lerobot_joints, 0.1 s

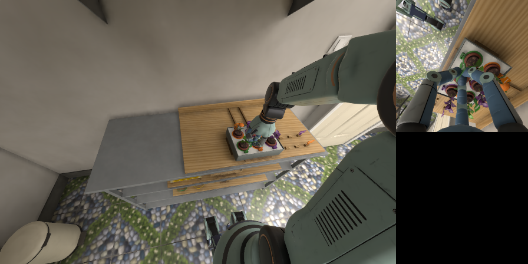R joints 18 3 123 5 47 -20, 337 -104 165, -1 2 -100, 100 -1 -1, 0, tips 0 -9 146, 6 4 146, -6 4 146. Torso joints 247. Base. Camera 48 198 668, 60 -10 -79, -16 -99 0
{"j1.pos": 17.6, "j2.pos": 2.7, "j3.pos": 122.6, "j4.pos": 4.8, "j5.pos": 46.6, "j6.pos": -20.0, "grip.pos": 0, "thumb_x.pos": 0.0, "thumb_y.pos": -9.4, "thumb_z.pos": 146.4, "index_x.pos": 5.6, "index_y.pos": 3.5, "index_z.pos": 146.4, "middle_x.pos": -5.9, "middle_y.pos": 3.7, "middle_z.pos": 146.2, "t1.pos": 247.2, "forward.pos": 0.0, "left.pos": 0.0, "turn_left.pos": 0.0}

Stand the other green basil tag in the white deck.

{"j1.pos": 16.7, "j2.pos": 4.7, "j3.pos": 124.3, "j4.pos": 5.6, "j5.pos": 42.9, "j6.pos": -19.9, "grip.pos": 0, "thumb_x.pos": 0.0, "thumb_y.pos": 1.3, "thumb_z.pos": 140.9, "index_x.pos": -7.9, "index_y.pos": -5.2, "index_z.pos": 137.1, "middle_x.pos": 6.5, "middle_y.pos": -3.4, "middle_z.pos": 137.7, "t1.pos": 247.2, "forward.pos": 0.0, "left.pos": -0.1, "turn_left.pos": 0.0}
